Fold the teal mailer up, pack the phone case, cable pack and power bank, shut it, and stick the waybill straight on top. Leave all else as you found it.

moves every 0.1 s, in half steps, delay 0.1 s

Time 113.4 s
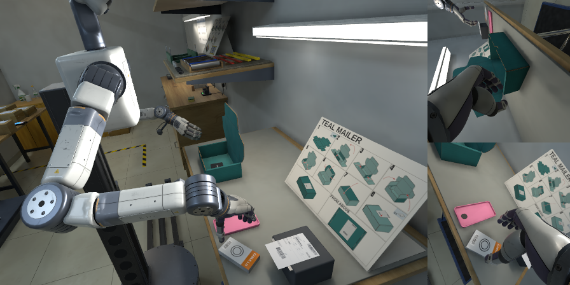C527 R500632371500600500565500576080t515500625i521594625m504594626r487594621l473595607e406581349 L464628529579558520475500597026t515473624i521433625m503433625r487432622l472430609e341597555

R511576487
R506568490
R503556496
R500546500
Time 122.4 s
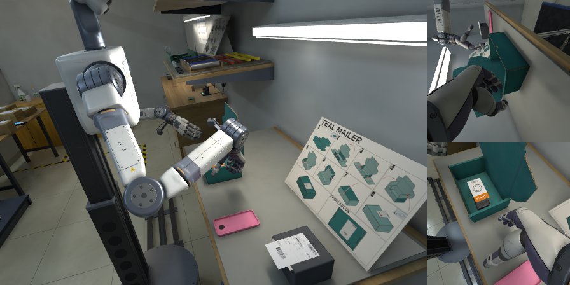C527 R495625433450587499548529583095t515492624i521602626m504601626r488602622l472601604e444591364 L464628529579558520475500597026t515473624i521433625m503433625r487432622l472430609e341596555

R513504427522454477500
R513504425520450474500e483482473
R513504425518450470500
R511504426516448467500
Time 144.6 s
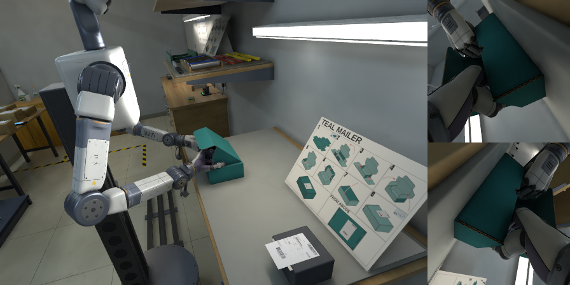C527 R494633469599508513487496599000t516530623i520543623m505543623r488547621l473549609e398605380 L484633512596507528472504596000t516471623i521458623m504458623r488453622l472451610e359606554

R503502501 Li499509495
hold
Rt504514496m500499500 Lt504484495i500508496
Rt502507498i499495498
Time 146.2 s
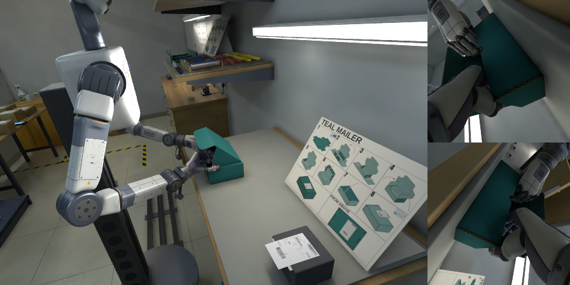C527 R484634465599505514486490599030t515520624i521565625m504565625r488565622l473567609e393599372 L484633512596507528472504596000t516470623i519457623m504457624r488453622l472451610e359606554

R486504405548494488500t501511498i500497499m500500499l500502500
R518492411555488493500t501508499i500497500m500499500
R533474442553478501500t500502500i500501500m500501500r500501500l500502500
R536456479549472510500t499494501i500507501m500505501r500504500l500504500
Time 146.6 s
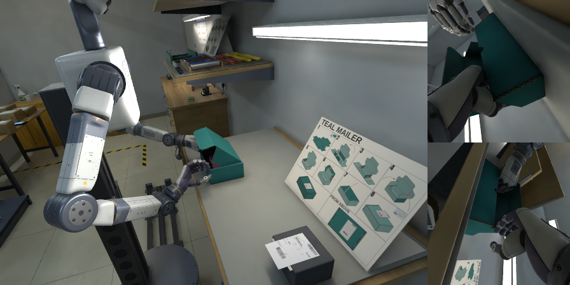C527 R481633448598495521478458588020t516530623i521563625m504565625r488568622l473569609e405593361 L484633512596507528472504596000t516470623i519457623m504457624r488453622l472451610e359606554

R536444508542466516500t499496501i500505500m500503500r500501500l500501500e577484475 L501504502
R537436523540462520500t500493501i500507500m500506500r500505500l500505500 Lt503486496i500511495
R539436527538460521500t500498500i500502500m500502500r500501500l500501500
R538438529536460521500t500494500i500506500m500506500r500506500l500506500
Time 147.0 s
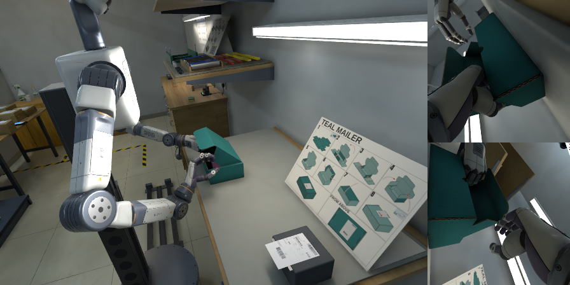C527 R488621451590496544466431563033t515523624i521571625m504571625r488572622l472574609e421590357 L484633512596507528472504596000t516470623i520457623m504457624r488453622l472451610e359606554

R537438530536460521500t500499500i500501500m500501500r500501500l500501500
R537438530538460521500t500494500i500506500m500506500r500506500l500506500
R538438529539460522500t500498500i500501500m500501500r500501500l500501500
R537442530535462524500t500493500i500506500m500506500r500506499l500506500
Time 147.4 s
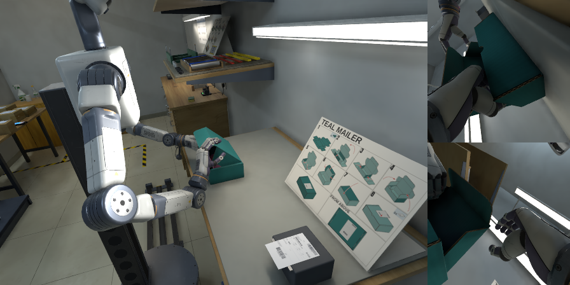C527 R495608458574493567464412531042t515519624i521575625m504576625r488576622l472578609e433590359 L484633512596507528472504596000t516471623i520457623m504457624r488453622l472451610e359606554

R532444535533462528500t500499500i500501500m500501500r500501500l500502500
R522454541521464536500t500494500i500506500m500506500r500506500l500505500
R509466547506468545500t500499500i500501500m500501500r500501500l500502500
R497478549491472548500t500493500i500506500m500506500r500506500l501503500
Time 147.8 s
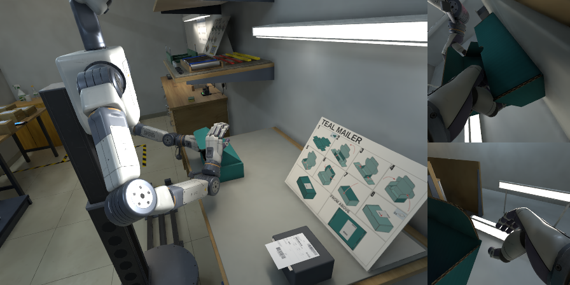C527 R500597467555494583481402506051t515514624i521580625m504580625r488581622l472583609e442590362 L484633512596507528472504596000t516471623i520457623m504457624r488453622l472451610e359606554

R487490548483476550500t500499500i500501500m500501500r500501500l500503500
R484494547479478550500t500494500i500506500m500506500r500506500l500506500
R485496549477478551500t500499500i500501500m500501500r500501500l500502500e525476487
R486496550477478551500t500494500i500505500m500505500r500505500l501502500e531478495
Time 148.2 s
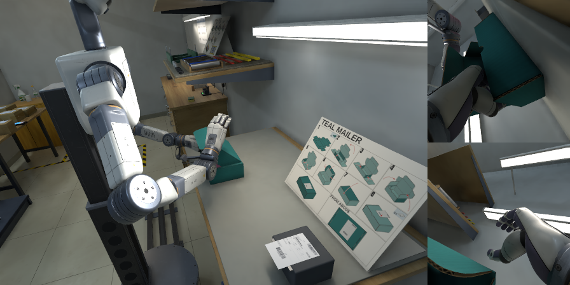C527 R497595477537522591515403517060t515509624i521584625m504585625r487585622l472589609e446585359 L484633512596507528472504596000t516471623i520457623m504457624r488453622l472451610e359606554

R488496550478478548500i500504500l500502499
R488496550478478548500
R488498550477478551500
R489498551477478551500
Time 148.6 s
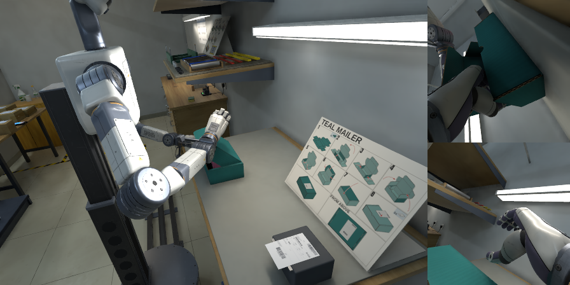C527 R493595488509545589544418537068t515505624i521588625m504588625r487589622l473587610e454582361 L484633512596507528472504596000t516471623i520457623m504457624r488453622l472451610e359606554

R489498551478478548500
R488500550475482547500
R488506545469490548500
R482514534463500542500e495554555
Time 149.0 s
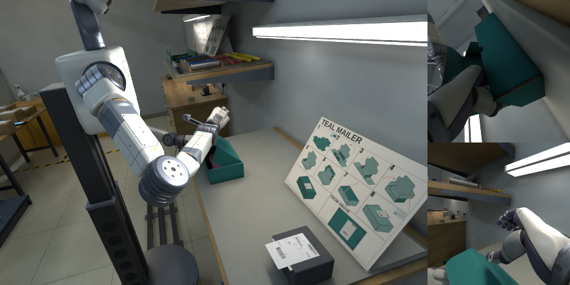C527 R489596499479558579562446557069t515505624i521589625m504588625r487589622l473587610e464583369 L484633512596507528472504596000t516471623i520457623m504457624r488453622l472451610e359606554

R481522519457512530500e483558554
R485528506451524519500e484550556
R488528499449530516500
R489530497449532511500
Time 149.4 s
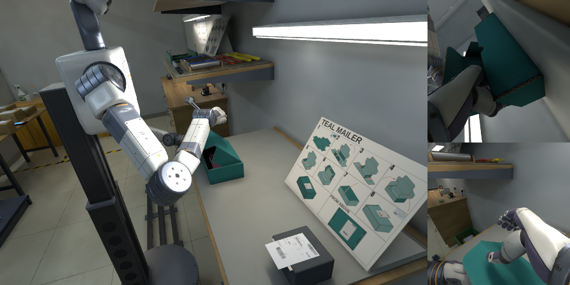C527 R485601502473574561577479560069t515505624i521589625m504588625r487589622l473587610e461593381 L484633512596507528472504596000t516471623i520457623m504457624r488453622l472451610e359606554

R488532495449530511500
R486532496449530511500 Li499511494m501502498
R486530496448530509500
R486532499447530510500
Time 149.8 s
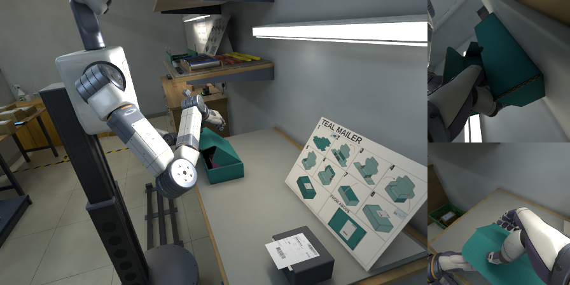C527 R483607500476588541588502547069t515505624i521589625m504588625r487589622l473587610e464597392 L484633512596507528472504596000t516471623i520457623m504457624r488453622l472451610e359606554

R486534499449528511500 Lm500501500
R490526498461520507500
R495514498480508504500
R498506496
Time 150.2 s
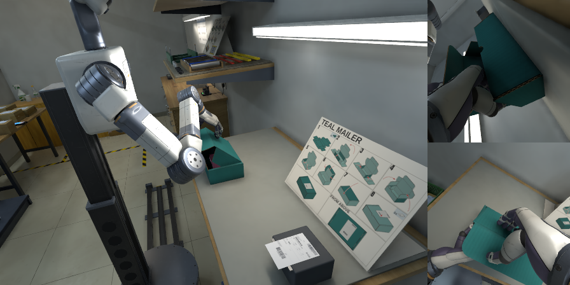C527 R480613499476596513595520523069t515504624i521589625m504589625r487589622l473587610e468598411 L484634512596508528472504596000t516470623i520457623m505457624r488453622l472451610e359606554

R498504496498500501500
Rm500499501
Lt502487497m500502499
Rt500501500 Lt501493498i499505497m500501499
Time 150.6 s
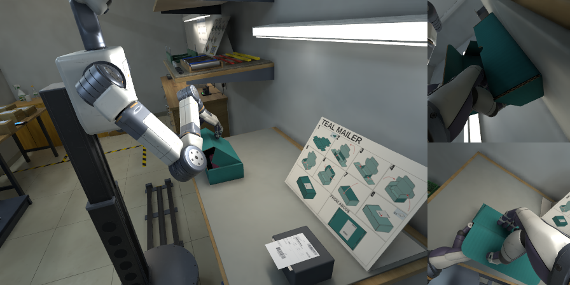C527 R480613498476596512595521522070t515504624i521589625m504590625r487589622l473587610e469597412 L484634512596508528472503596000t516470623i520457623m505457624r488453622l472451610e359606554

Lt500501500i500499500m500499500
Rm500498500 Lt500502500i501498500m500497500r500497500l500497500
Lt500504500i501496501m500495501r500495500l499495500
Lt500507500i501485501m501485501r500486500l500487500
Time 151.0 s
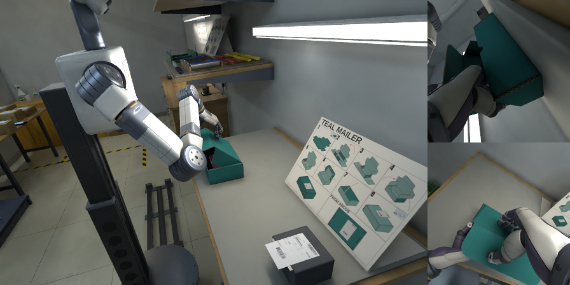C527 R480613498476596512595521522069t515505624i521589625m504590625r487589622l473587610e469597412 L484634512596508528472503596003t516473623i520456623m505455624r488452622l473450610e359606554

Lt500507500i500484502m500487500r500489500l500485500
Rm499498500 Lt499505501i500485502m499487501r500492499
Rm499497500 Lt499503501m499491501r500493500l500493500
L483502498500506500500t499513500i500486501m499485501r500484500l500489500
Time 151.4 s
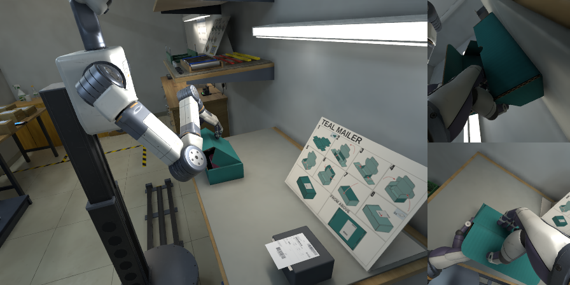C527 R480613498476596512595521523069t515505624i521589625m504589625r487589622l473587610e469597411 L484634512596508528471503596027t515481624i521438625m505439625r488439621l472435610e359606554

L452502491500516500500t500513499i500488500m500487500l500489500
L424498497501526497500t500510499l500491499
L407494513499530498500t500497500m500497500
L417492544498522501500t500490501l500499500
